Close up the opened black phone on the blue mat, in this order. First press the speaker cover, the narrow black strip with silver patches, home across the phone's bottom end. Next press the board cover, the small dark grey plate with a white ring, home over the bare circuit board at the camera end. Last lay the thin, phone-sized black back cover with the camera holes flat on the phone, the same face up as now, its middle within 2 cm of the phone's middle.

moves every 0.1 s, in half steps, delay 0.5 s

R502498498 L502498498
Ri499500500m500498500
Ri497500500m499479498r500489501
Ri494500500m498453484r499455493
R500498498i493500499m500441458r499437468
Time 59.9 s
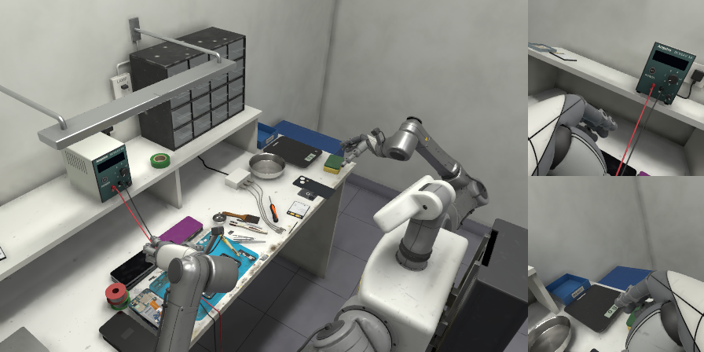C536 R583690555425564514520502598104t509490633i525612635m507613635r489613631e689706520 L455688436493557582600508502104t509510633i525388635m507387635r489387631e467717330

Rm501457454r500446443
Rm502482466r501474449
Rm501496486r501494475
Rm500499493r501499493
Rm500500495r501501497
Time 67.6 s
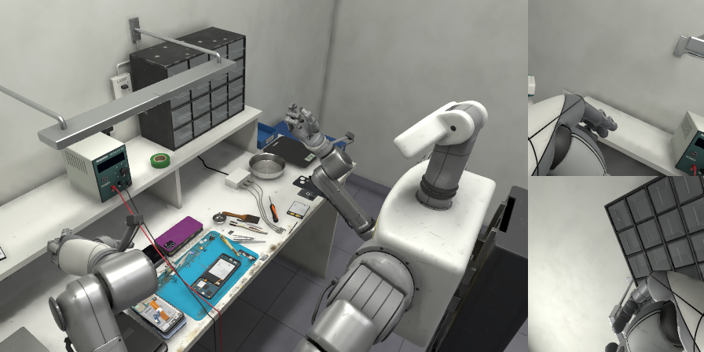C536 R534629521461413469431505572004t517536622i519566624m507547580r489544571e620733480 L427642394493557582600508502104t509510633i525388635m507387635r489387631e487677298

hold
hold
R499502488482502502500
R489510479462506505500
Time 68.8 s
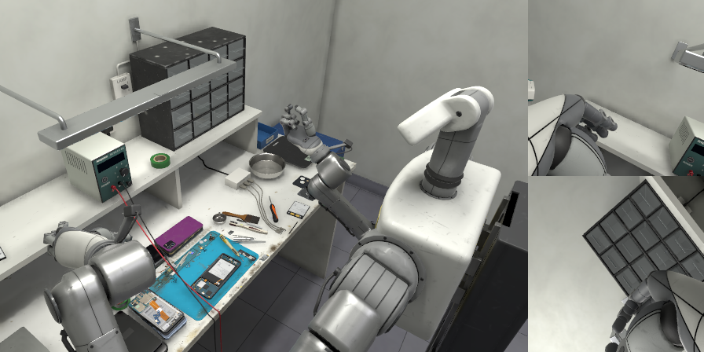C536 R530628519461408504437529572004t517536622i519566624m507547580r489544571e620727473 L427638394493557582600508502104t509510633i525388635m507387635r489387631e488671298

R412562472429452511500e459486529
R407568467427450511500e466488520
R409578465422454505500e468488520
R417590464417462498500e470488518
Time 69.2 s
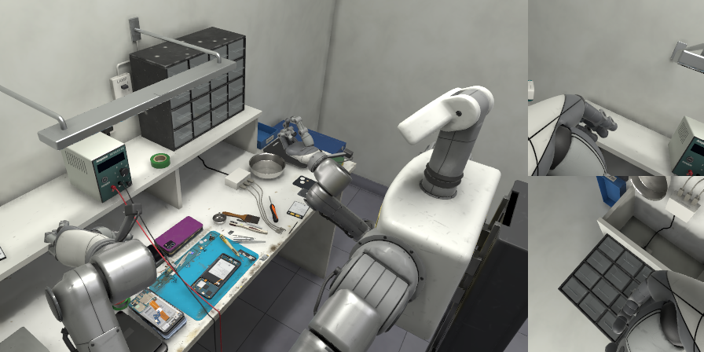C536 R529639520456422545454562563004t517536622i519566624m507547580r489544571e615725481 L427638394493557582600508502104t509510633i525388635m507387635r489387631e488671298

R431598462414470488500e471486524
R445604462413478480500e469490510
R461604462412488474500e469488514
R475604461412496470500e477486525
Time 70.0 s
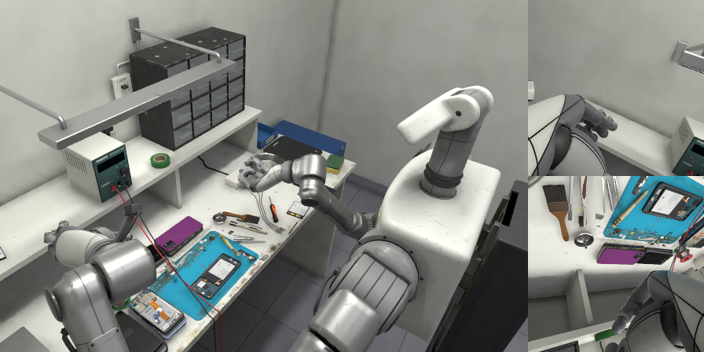C536 R494678506427497568448568448004t517536622i519566624m507547581r489544571e601721487 L427638394493557582600508502104t509510633i525388635m507387635r489387631e488671298

R520564449425520451500e479482529
R522554449429522446500e475482523
R524540451433526444500e473480523
R522528453436526441500e473478527
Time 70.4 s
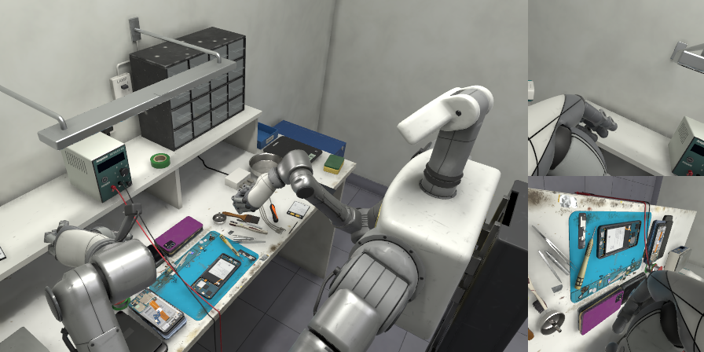C536 R492701497436553556458537417004t517536622i519566624m507547581r489544571e597719490 L427638394493557582600508502104t509510633i525388635m507387635r489387631e488671298

R514514464447524448500e477470539
R505506477461520458500e481468543
R498500496475516473500e484476530
R493498507486510486500
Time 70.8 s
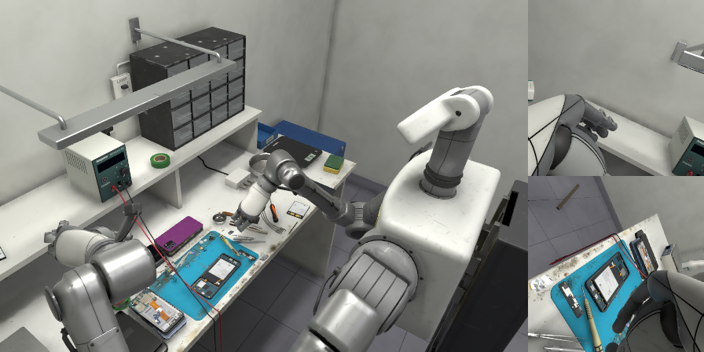C536 R497716484469592524453508412004t517536622i519566624m507547581r489544571e593716494 L427638394493557582600508502104t509510633i525388635m507387635r489387631e488671298

R495498509495506495500
hold
hold
hold
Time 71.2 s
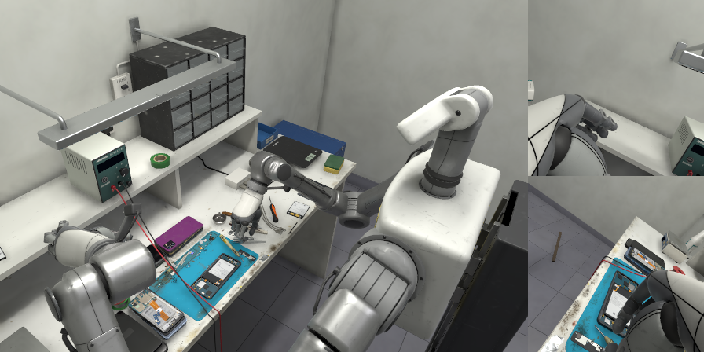C536 R501720476502600497442498419004t517536622i519566624m507547581r489544571e588711502 L427638394493557582600508502104t509510633i525388635m507387635r489387631e488671298

R510506487500498500500
R519512472500496500500
R527522456500494500500
R532530448500494500500
R532538450500494500500
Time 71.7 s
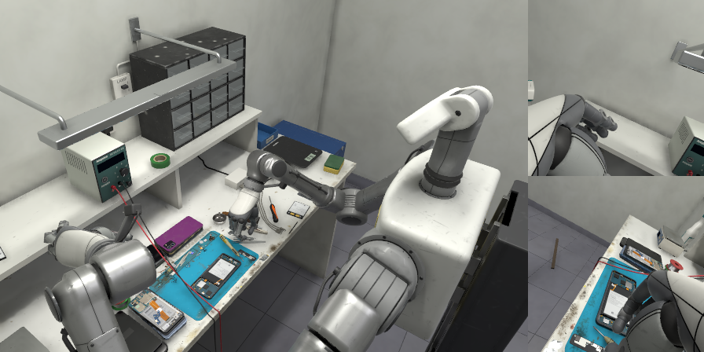C536 R500720477509599490437498422004t517536622i519566624m507547581r489544571e587709503 L427638394493557582600508502104t509510633i525388635m507387635r489387631e488671298

R527544456500494500500
R519544474
R510536487498496500500
R506526497
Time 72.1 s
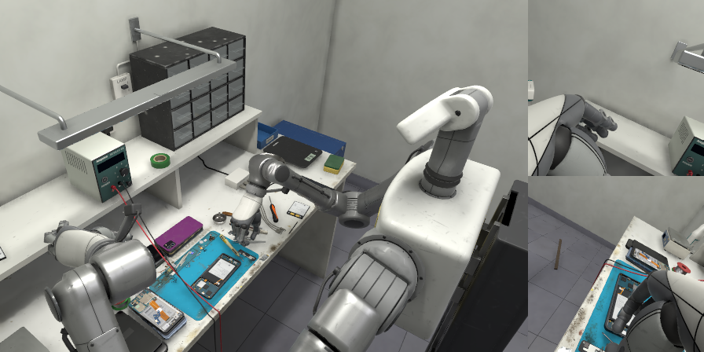C536 R503722472509599491439498421004t517536622i519566624m507547581r489544571e589712501 L427638394493557582600508502104t509510633i525388635m507387635r489387631e488671298

R502518500
R502514500e503506490
R502510500
R502508502
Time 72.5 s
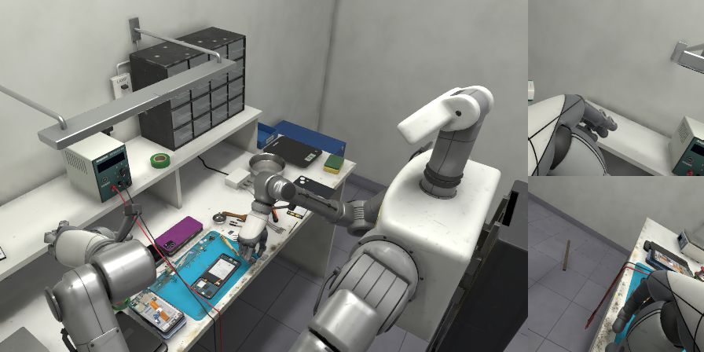C536 R508731463510599491442499418004t517536622i519566624m507547581r489544571e595716496 L427638394493557582600508502104t509510633i525388635m507387635r489387631e488671298

R502506502
hold
Rt500501500i500499500m500500499
Rt500504499i500496498m500500497r500500498
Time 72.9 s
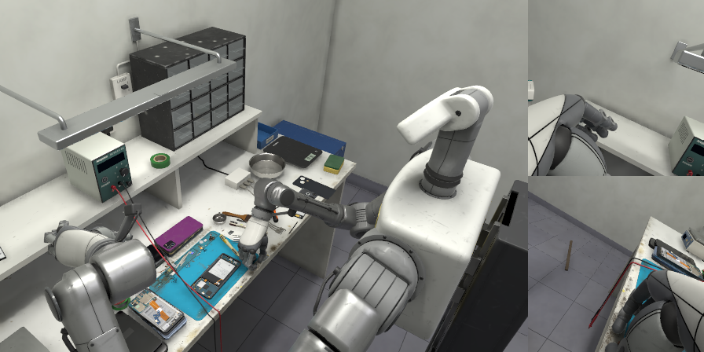C536 R509736462510599491443498418004t517536622i519566624m507547581r489544571e596717495 L427638394493557582600508502104t509510633i525388635m507387635r489387631e488671298

Rt501507498i501493497m500500496r500500497
Rt500506499
R504494500t500502500i500498500m500500499r500500499
R502484502t499496502i499504502m500500502r500500501
R492482517t499493502i499507503r500500503
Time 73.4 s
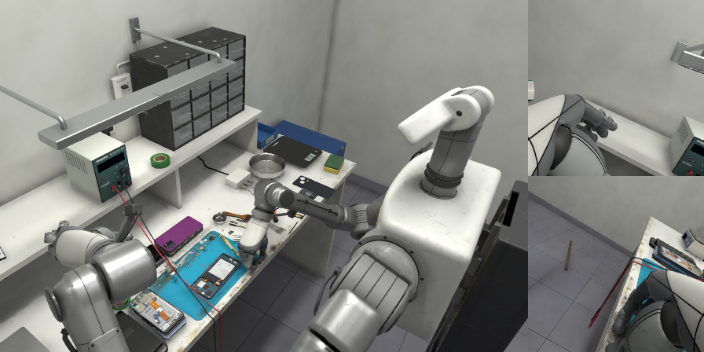C536 R508737462510599491443498418004t517536622i519565623m507547580r489544571e596717494 L427638394493557582600508502104t509510633i525388635m507387635r489387631e488671298

R480486533i499507502m500500502
R473492542m500500502
R475498539
R483502528
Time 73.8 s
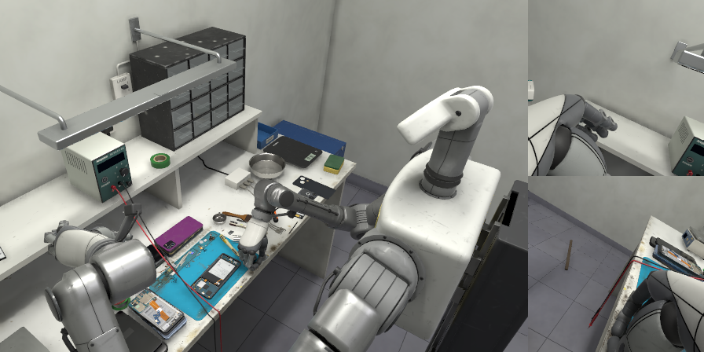C536 R509737462510599491443498418000t518542620i520559621m507547576r489544569e597717494 L427638394493557582600508502104t509510633i525388635m507387635r489387631e488671298

R494506515
R498506504
R502504502502500502500
R502502500
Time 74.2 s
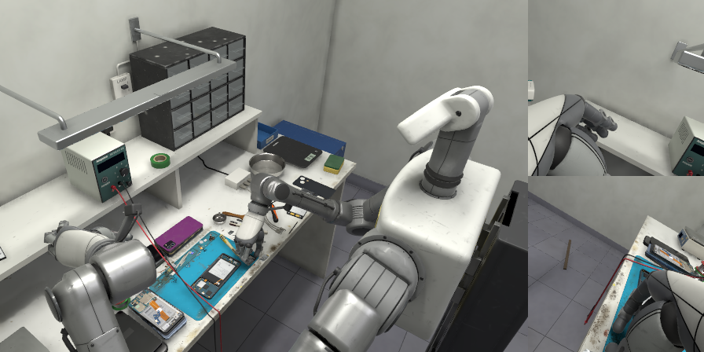C536 R505734468510599491443498418005t517535622i519567623m507547579r489544571e593715498 L427638394493557582600508502104t509510633i525388635m507387635r489387631e488671298

hold
hold
Rt500501500i500499500
Rt501504500i500496500
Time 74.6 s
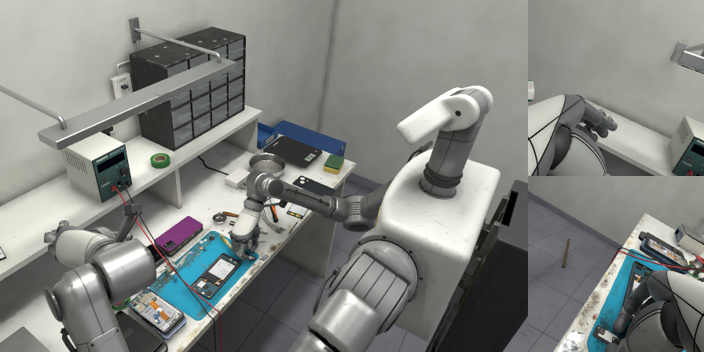C536 R502736472510599491443498418006t517535622i519567624m507547580r489544572e591713500 L427638394493557582600508502104t509510633i525388635m507387635r489387631e488671298

hold
Rt501505500i500496500
Rt501504500i501496500
Rt500501500i500499500
Rt500503499i500497499m500500499r500500498
Ri500496498m500500497r500500497
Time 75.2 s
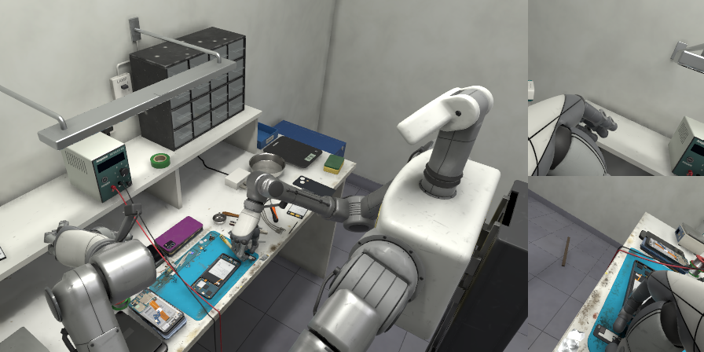C536 R502736472509599491443498418004t517536622i519566623m507547580r489544572e591713499 L427638394493557582600508502104t509510633i525388635m507387635r489387631e488671298

Rt501505498i501495498m500500496r500500497
Rr500500497
Rm500500497r500500497
Rm500500497r500500497
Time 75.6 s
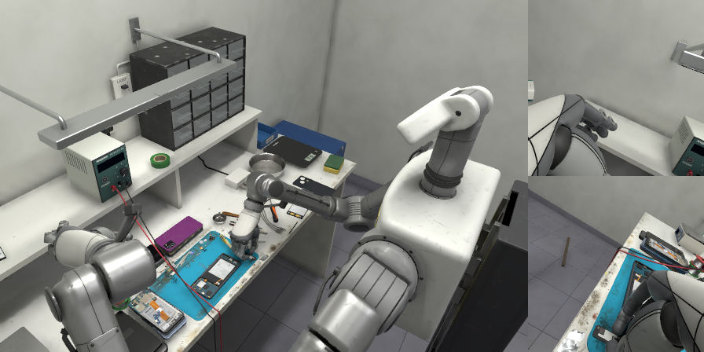C536 R502736472509599491443498418000t518539623i519564624m507547580r489544572e591713499 L427638394493557582600508502104t509510633i525388635m507387635r489387631e488671298

hold
R502498500m500501497r500501498
R502496500
R502490500
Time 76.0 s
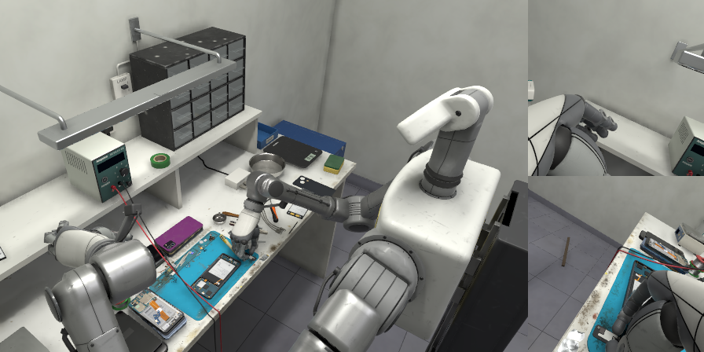C536 R502736472509599491443498418000t518539623i519564624m507547576r489544568e591713499 L427638394493557582600508502104t509510633i525388635m507387635r489387631e488671298

R502484500
R498482498
R489480493500498500500
R474480487500496500500
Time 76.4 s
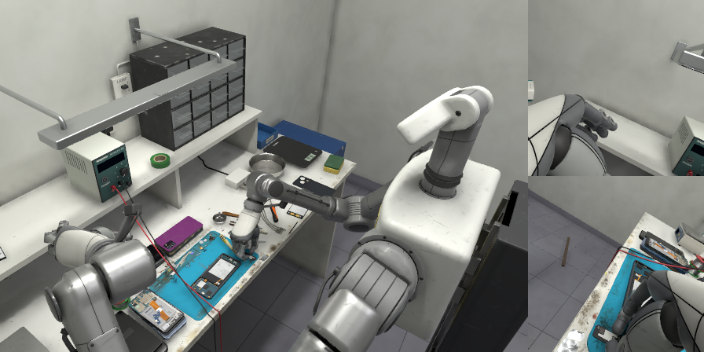C536 R502736472510599491443498418000t518539622i519564624m507547573r489544565e591713499 L427638394493557582600508502104t509510633i525388635m507387635r489387631e488671298

R461484481500494500500
R455492477500494500500
R457500477500496502500
R470506482500496502500e470482504
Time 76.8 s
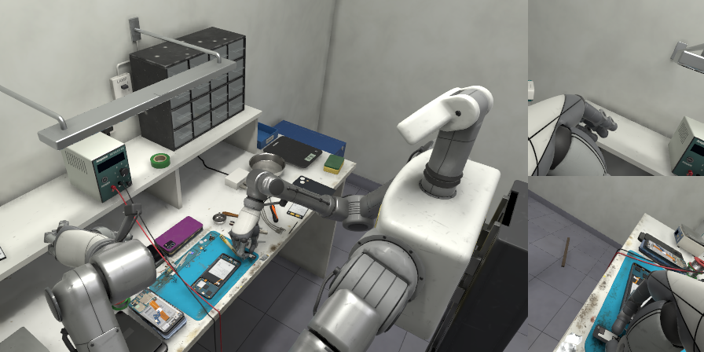C536 R502734472509599492443498418001t518539622i519564624m507548572r489545564e591713500 L427638394493557582600508502104t509510633i525388635m507387635r489387631e488671298

R483508490e482482514
R492504497
hold
hold
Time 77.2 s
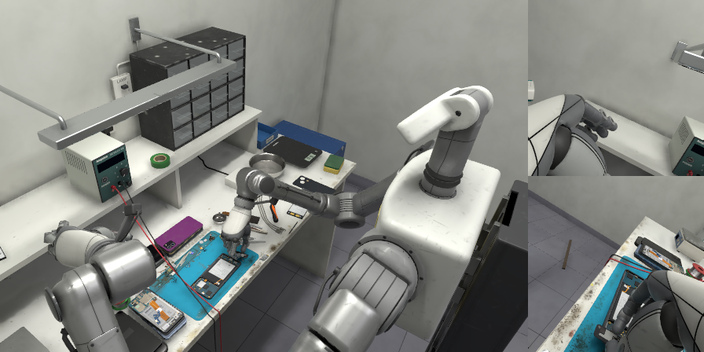C536 R496731469510599492446499416001t518539622i519564624m507548572r489545564e582709499 L427638394493557582600508502104t509510633i525388635m507387635r489387631e488671298

hold
R504498500503508508500
R506498499508514513500
R508500497510512513500
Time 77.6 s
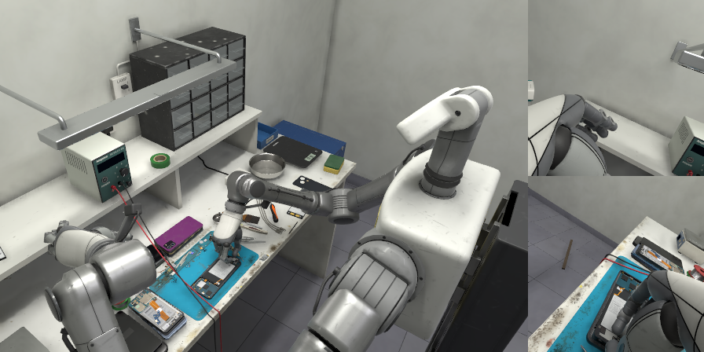C536 R489732465510599492448499415001t518539622i519564624m507548572r489545564e577706500 L427638394493557582600508502104t509510633i525388635m507387635r489387631e488671298

R506500497507508509500
R502502498503506506500
R502508500
R502510500
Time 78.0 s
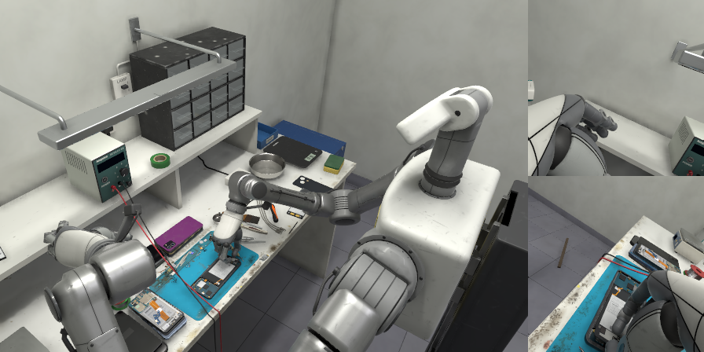C536 R489732465508599493446498416001t518539622i519564624m507548572r489545564e579707500 L427638394493557582600508502104t509510633i525388635m507387635r489387631e488671298

R502510502
hold
hold
hold
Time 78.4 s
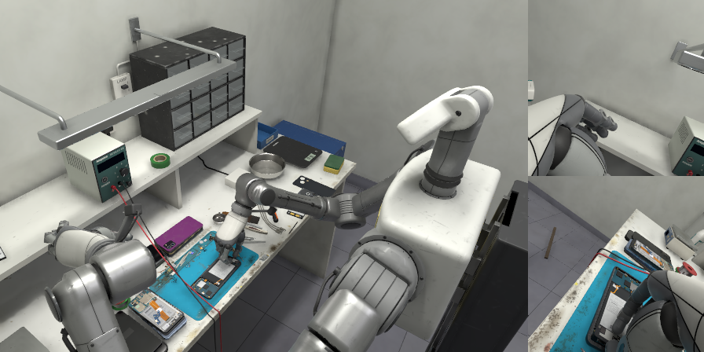C536 R489733465500600497440498420001t518539622i519564624m507548572r489545564e583710499 L427638394493557582600508502104t509510633i525388635m507387635r489387631e488671298

R504504502500496500500
R504504502500494500500
hold
hold
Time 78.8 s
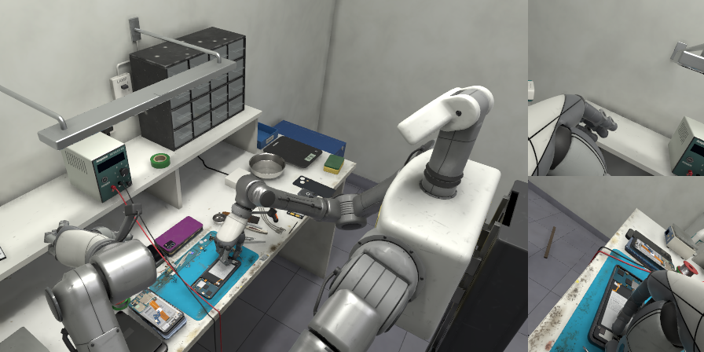C536 R489734465500600497440498420001t518539622i519564624m507548572r489545564e584711498 L427638394493557582600508502104t509510633i525388635m507387635r489387631e488671298

R502498500
hold
hold
hold
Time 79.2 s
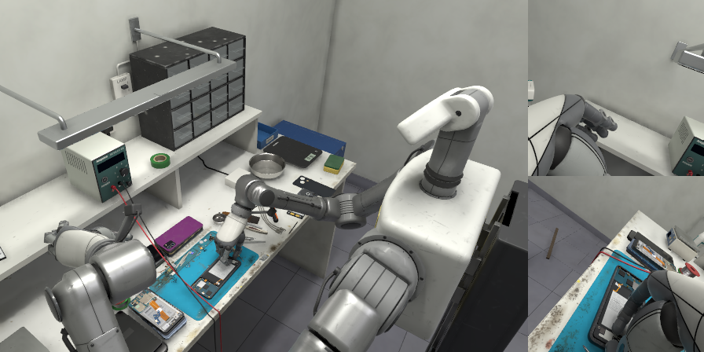C536 R489734465500600497442498418001t518539622i519564624m507548572r489545564e583710499 L427638394493557582600508502104t509510633i525388635m507387635r489387631e488671298

Rt501504499i500496499r500500499
R504500502t500502499i500498499
R504502502t500499500i500501500r500500501
Rr500500501
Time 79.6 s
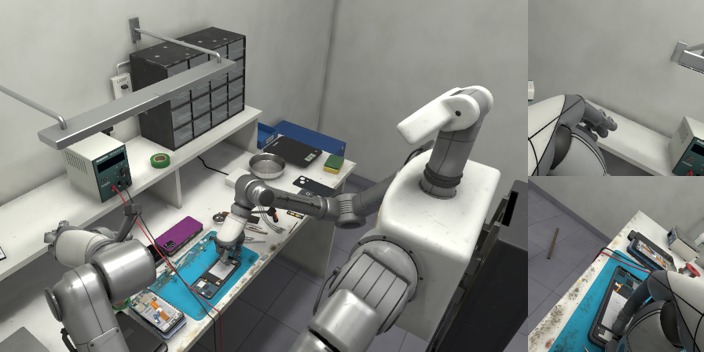C536 R489734465500600497442498418001t518539622i519564624m507548572r489545564e583710499 L427638394493557582600508502104t509510633i525388635m507387635r489387631e488671298

Rt500499500i500501500
R502502500t500498500i500502500
Rt500496500i500504500
hold
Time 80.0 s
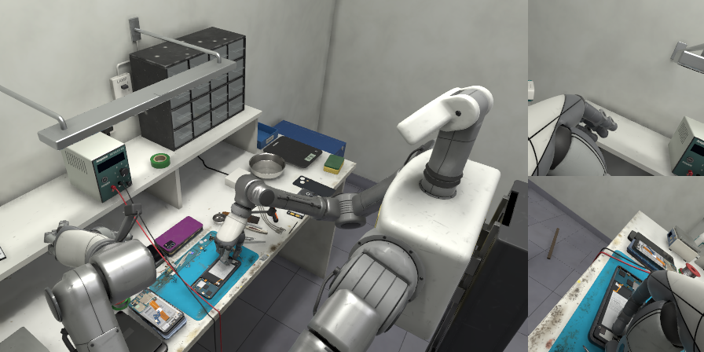C536 R489734465500600497442498418001t518538622i519564624m507548572r489545563e583710499 L427638394493557582600508502104t509510633i525388635m507387635r489387631e488671298

Rt499496501i499504501
Rt499496501i499503501
hold
R502496502
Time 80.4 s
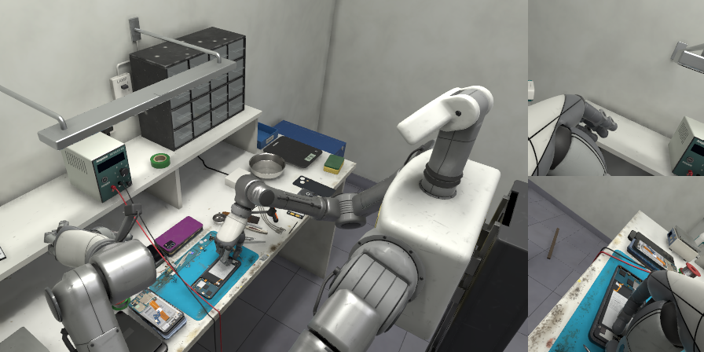C536 R489734465500600497442498418002t518538622i519564623m507548572r489545565e583710499 L427638394493557582600508502104t509510633i525388635m507387635r489387631e488671298

R502492502i500502502
R502492500t500499501i500501501
Rt500501500i500498500m500499504r500499503
Rm500499506r500499505
Rm500500506r500499505
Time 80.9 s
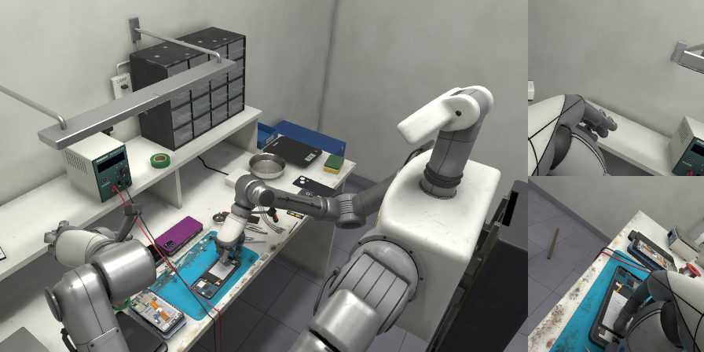C536 R489734465500600497442498418006t517535622i518567623m507548572r489545565e583710499 L427638394493557582600508502104t509510633i525388635m507387635r489387631e488671298

R502498502500498500500t500502500i500498500m500500505r500499504
R497498504495492493500t501505500i501495500
R491496507490486483500t501505500i501494500
R491496507490488483500t501505500i501494500
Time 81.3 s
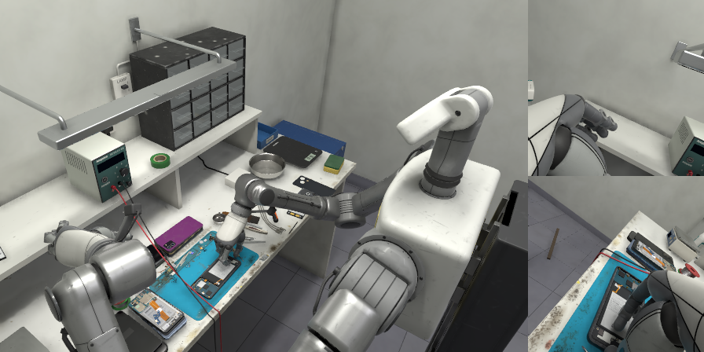C536 R489733465500600497442498418009t517533623i518569624m507548572r489545565e583710499 L427638394493557582600508502104t509510633i525388635m507387635r489387631e488671298

R497500504t501505500i500494500
R502504502t501505500i500494500
R504504500t501505500i501495499
R504508500t500502500i500498499
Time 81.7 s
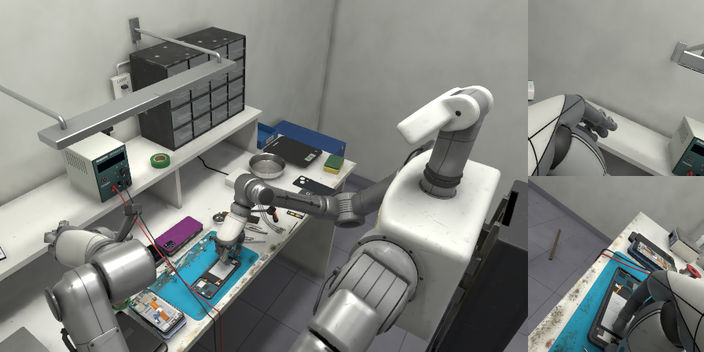C536 R489733465501600497443498418006t517535622i518567624m507547579r489543570e582709500 L427638394493557582600508502104t509510633i525388635m507387635r489387631e488671298

R502514500t501505498i501495497m500500499r500501499
R502516502m500500497r500500497
R502520502t501508497i502493497m500500496
R504518502t501510497i502491496r500500497
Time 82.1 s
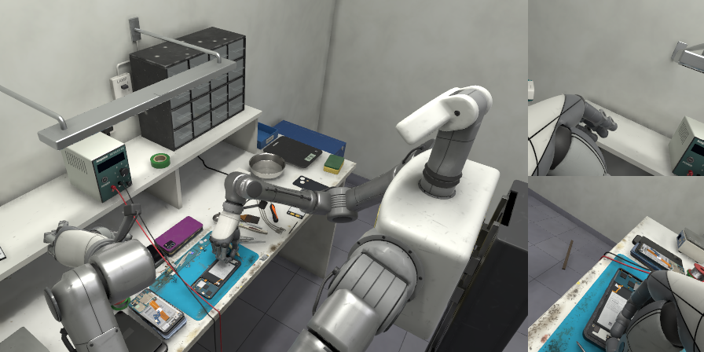C536 R488734466510599492449498414000t518541623i519559624m507547580r489543571e577706501 L427638394493557582600508502104t509510633i525388635m507387635r489387631e488671298

Rt501510498m500500497r500500497
Rt501509498m500500497r500500497
R504516502t501509498m500500497r500500497
Rt500509498m500500497r500501497
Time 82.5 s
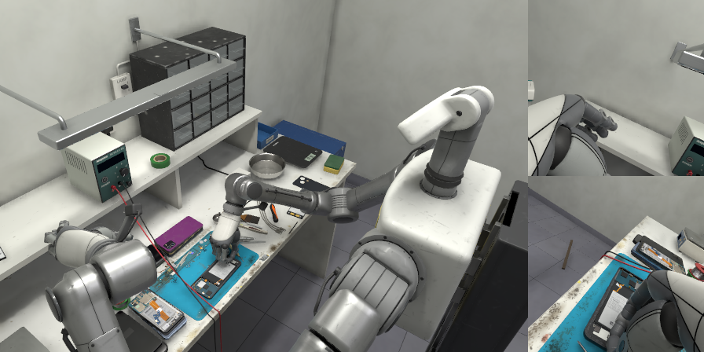C536 R488735466510599492449498414000t519544621i520556622m507547579r489544570e577706501 L427638394493557582600508502104t509510633i525388635m507387635r489387631e488671298

R504504502t499503500i499497500m500500499r500500499
R504488502t497486505i497514505m500500504r500500504
R504476502t496477506i497529507m499500507r500499506
R504464502t495472505i496530505m500500503r500500506
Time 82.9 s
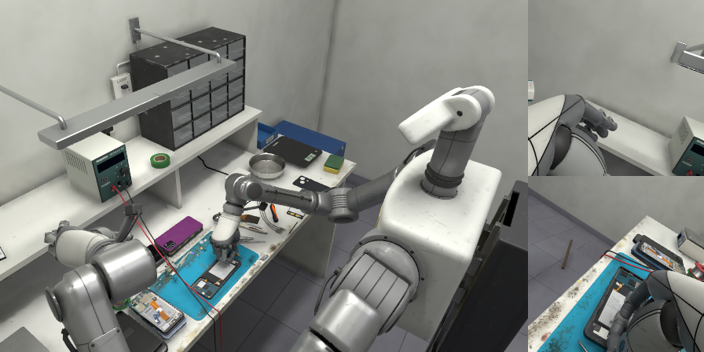C536 R488735466510599492449498414000t519545621i521555622m507547574r489543566e577706501 L427638394493557582600508502104t509510633i525388635m507387635r489387631e488671298

R511452509501500506500t496479502i497520502m500500504r500500504
R521442520501502512500t498487501
R537442536503514526500t499493500e557520517
R548446551505528540500i500501500e599542506
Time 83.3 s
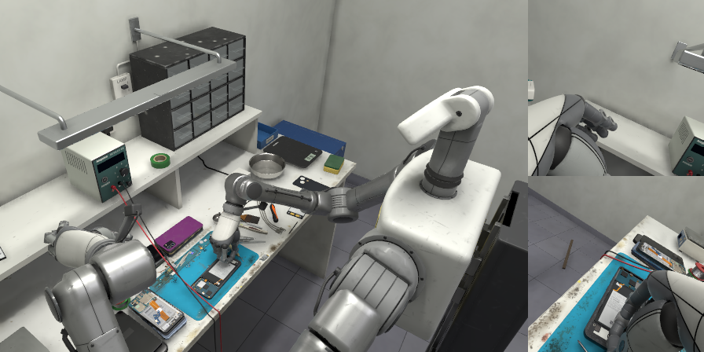C536 R488735466510599492449499414000t519544621i521556623m507547572r489544564e577706501 L427638394493557582600508502104t509510633i525388635m507387635r489387631e488671298

R557456557506536552500t500501500
R559464557507538556500
R562476559507538554500
R564480565506540552500e641550432
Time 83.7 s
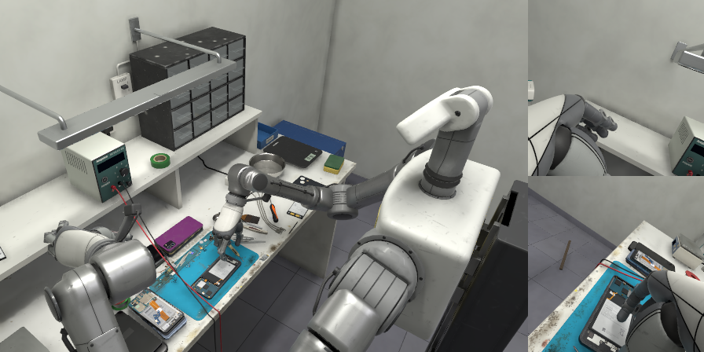C536 R489725468506600493448497414037t513514627i516587629m507546579r489543571e578705504 L427638394493557582600508502104t509510633i525388635m507387635r489387631e488671298

R572484578503546542500e627542420
R580486591500552530500e611532416
R583490599498556518500e585522417
R583494601495556511500e563516418
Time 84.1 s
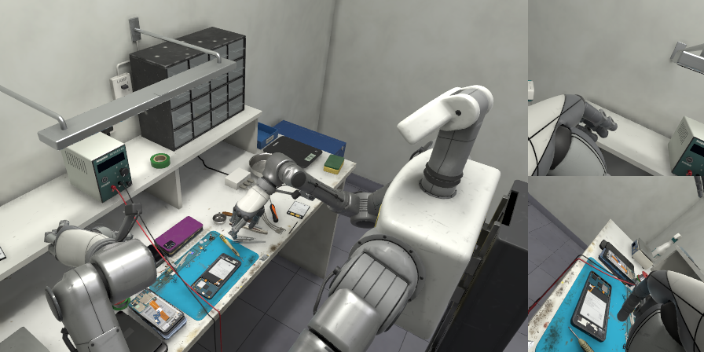C536 R497716477477597498435483426039t513512628i516588629m507547580r489543571e602714503 L427638394493557582600508502104t509510633i525388635m507387635r489387631e488671298

R581500601495558509500e544514416
R583506603495558507500e530514416
R579510599488556497500e501512439
R572512596480554484500e473510477
